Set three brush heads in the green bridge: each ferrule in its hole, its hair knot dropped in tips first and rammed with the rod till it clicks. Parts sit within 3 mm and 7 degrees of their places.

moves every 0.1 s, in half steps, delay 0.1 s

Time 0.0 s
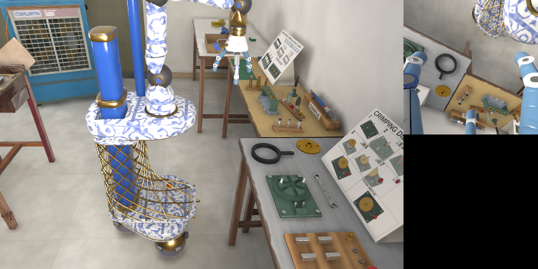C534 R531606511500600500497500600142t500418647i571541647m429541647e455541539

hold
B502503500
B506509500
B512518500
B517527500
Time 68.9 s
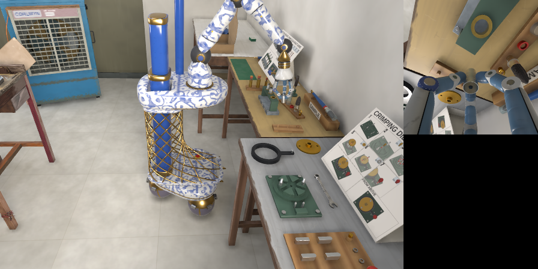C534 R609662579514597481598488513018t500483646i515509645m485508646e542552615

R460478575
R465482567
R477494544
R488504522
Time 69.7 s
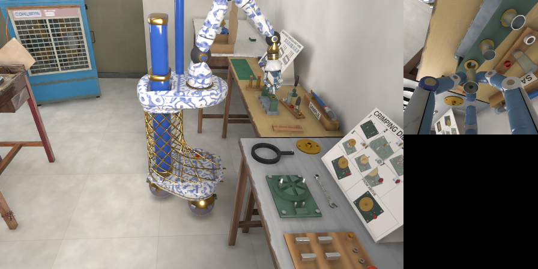C534 R600659596514597479599488511018t500483646i515509645m485509646e529547623

R502510499499502503500
R503518497e521508513
R504520498498500501500
R500518500
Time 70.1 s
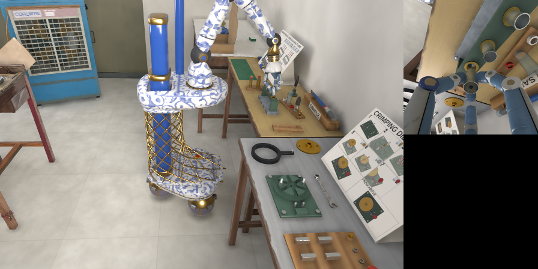C534 R600662596513597478599489510018t500483646i515509645m485509646e532548624

R500514500
R500508500
R499504503
R497502503
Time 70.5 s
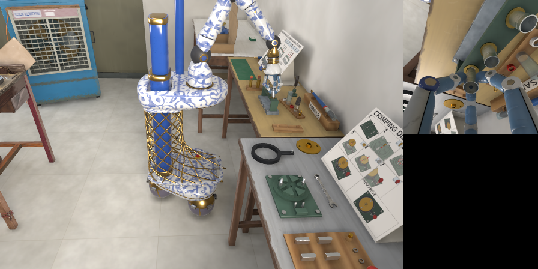C534 R600664596513597478599489510018t500483646i515509645m485509646e534549626

R499502503501500502500
R500502500503500503500
R501502497509500507500
R504502494515500509500
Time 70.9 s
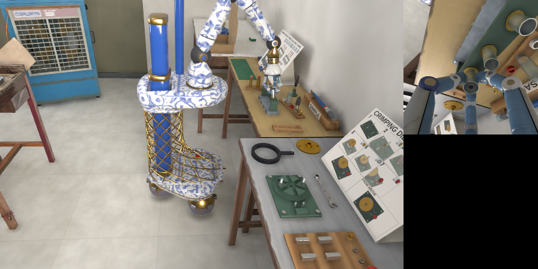C534 R600665596511597479599490510018t500483646i515509645m485509646e535549625

R506504493517500510500
R505502491517500510500
R505504491515500511500
R505506491514500512500
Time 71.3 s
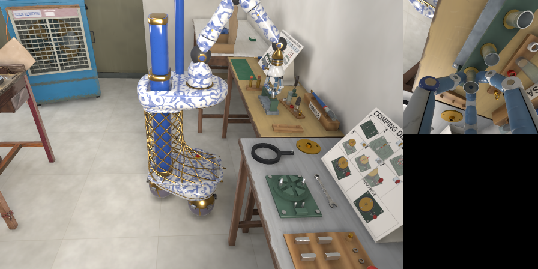C534 R601665595504600491600497509018t500483646i515509645m485509646e539550621

R504508494512500508500
R502508495509500505500
R501508497
R502508499
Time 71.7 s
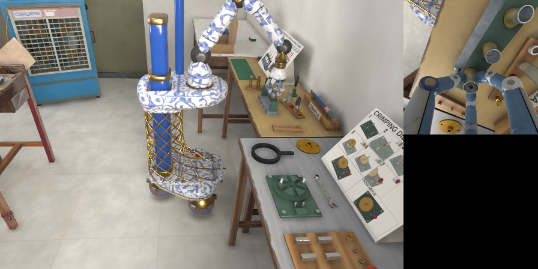C534 R601667594498600499600502509018t500483646i515509645m486509646e543553617

R500506500
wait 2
R500500500t500506497i493496497m508496496
R500498500t500501500i499500500m501500500
Rt500499500i501500500m499500500
R500498500t500498500i501500500m499501500
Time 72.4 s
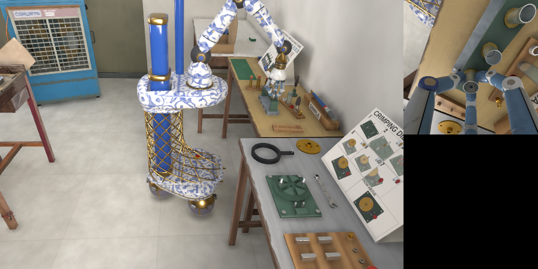C534 R601668594498600499600502509021t500482646i517510646m485510646e544553617

R500496500t500498499i501501499m499501499
R499496498t500498500i502501500m498501500
R499490498t500491500i508505500m492504500
R500484500t500490501i509505501m490505501
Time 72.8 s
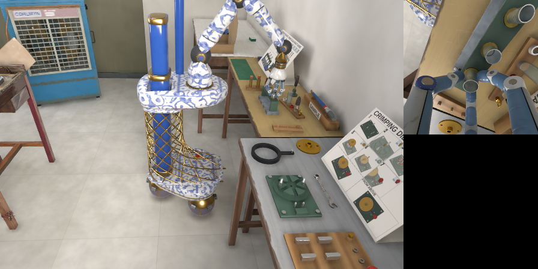C534 R601667594498600499600502509026t500479646i519511646m483511646e544553617

R500470504
R501462513500498500500t500496500
R504468535500494500500
R504482561500490500500
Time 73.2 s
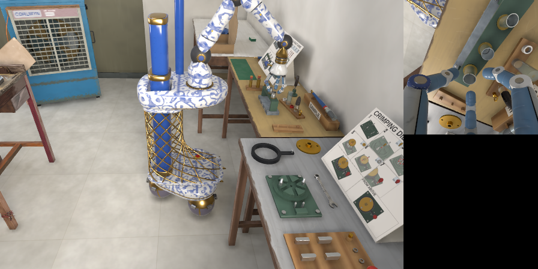C534 R602660596498600499599502510045t500470647i526515646m474515647e540551618

R506494582500486500500
R504498594502484499500
R507502599502480499500
R505504602502478499500
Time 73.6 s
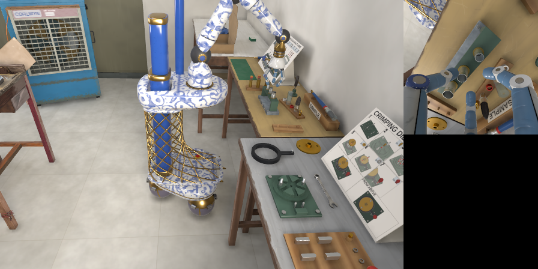C534 R603659614499600499598501521045t500469646i527515646m474515647e537550623

R505504602502476499500
R507504601502476499500
R507506601502478499500
R505508602502480499500
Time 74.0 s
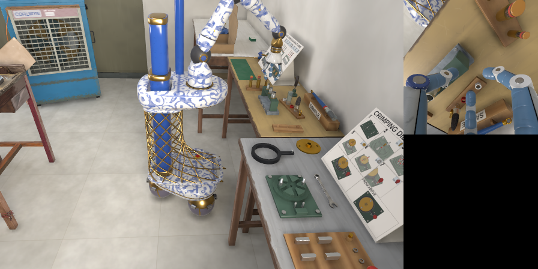C534 R604660637499600499592501538045t500469646i527515646m474515647e538551629

R506506597502482499500
R504506594502484499500
R503508579502488499500
R503510559502494499500
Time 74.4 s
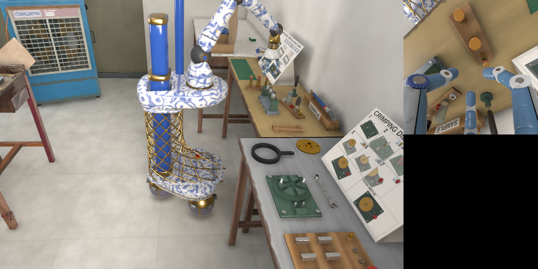C534 R605662658500600499587501550045t500469646i527515646m474515647e541554636

R503514533
R502518510
R500512500
R499504498
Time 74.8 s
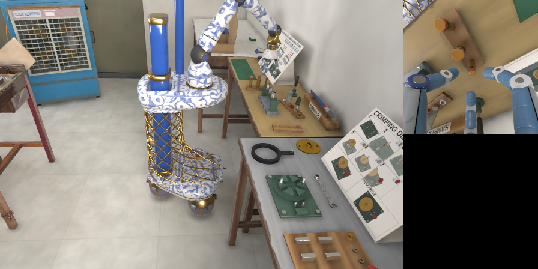C534 R606665664500600500586500551045t500469646i527515646m474515647e543556640

hold
hold
R504514500t500502500i498499500m503498500
R507528501t500508500i493496500m507495500
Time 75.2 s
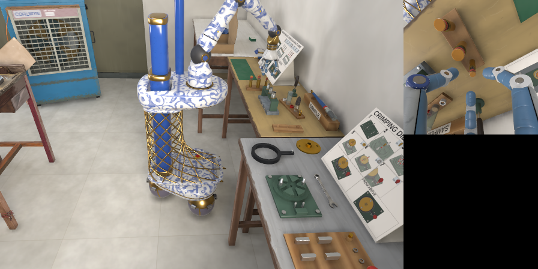C534 R606665664500600500586500551045t500469646i527515646m474515647e543556640

R505532502t500511500i490494500m511494500
R503530501t500511500i490494500m511494500
R500524500t500512500i490494500m511494500
R500518500t500502499i497499499m503498498
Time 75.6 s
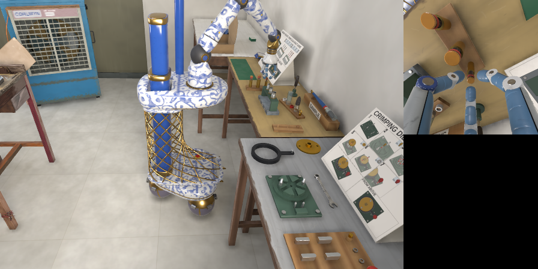C534 R607672664500600500586500551021t500481646i517509647m485509647e547559641

Rt500505498i493496497m508495496
Rt500504500i496498500m503498500
R499500498t500502500i498499500m502499500
Rt500504498i494497497m506497497
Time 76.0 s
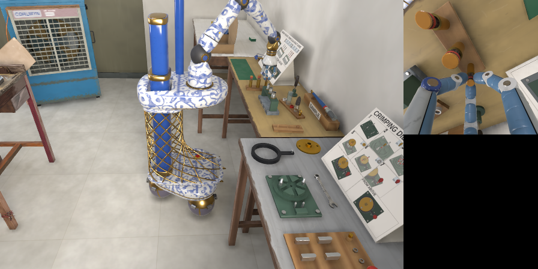C534 R607674664500600500586500551010t500486646i512507646m490506646e548560642

Rt500507496i489493493m511494493
R500500500t500507496
R500498500i491494494m509495494
R500490500
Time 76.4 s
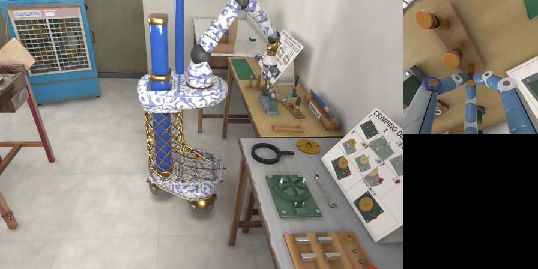C534 R607674664500600500586500551008t500487645i511506645m491505645e548560642

R500480500i491495495
R500462500
R499450498
R498446490500496500500
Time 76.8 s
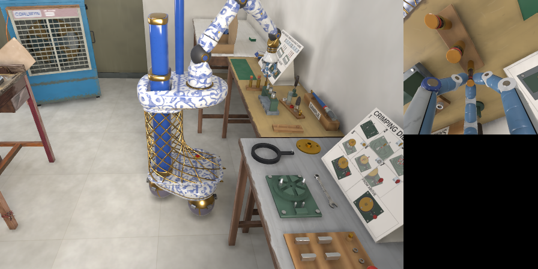C534 R607668664500600500586500551008t500487645i511506645m491505645e546558641

R496446480500492500500
R493452457501482502500
R491462437501474502500
R489470427498470501500
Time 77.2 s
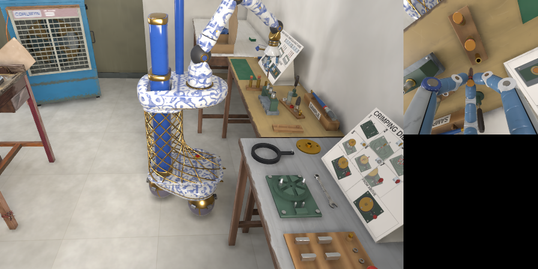C534 R606657657500600501580499560008t500487645i511506645m491505645e540553636

R490474428498468501500
R491478430498466501500
R490480428498466501500
R488480425498468501500
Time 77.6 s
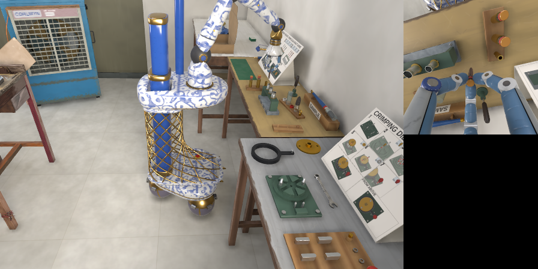C534 R603652641500600500563500578008t500487645i511506645m491505645e535549628

R489480422500468500500
R488482425501472502500
R490484435499480503500
R494494455498490501500
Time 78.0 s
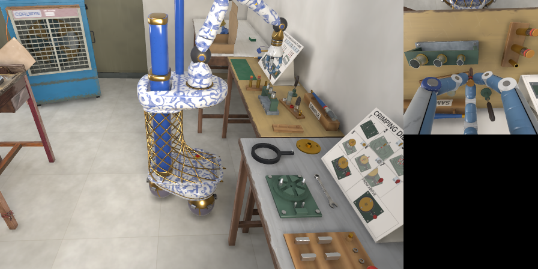C534 R601648625500600501544499590008t500487645i511506645m491505645e530547622

R497502477
R499504492
R499502498
hold
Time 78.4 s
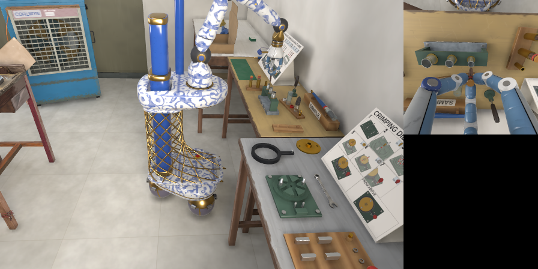C534 R600648620500600500542500591008t500487645i511506645m491505645e529546620

hold
R501512502499500503500
R499528503498500505500
R501546502497500508500
R501556502497500508500
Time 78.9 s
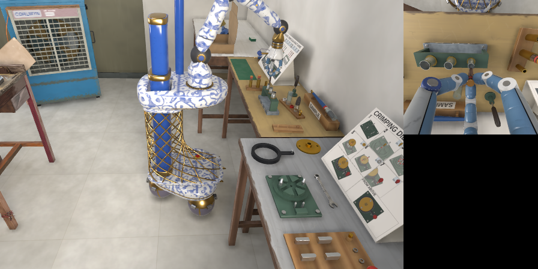C534 R600651621498600499542501591008t500487645i511506645m491505645e531547620

R501550502498500505500e535516511
R500534500
R500518500
R500510500
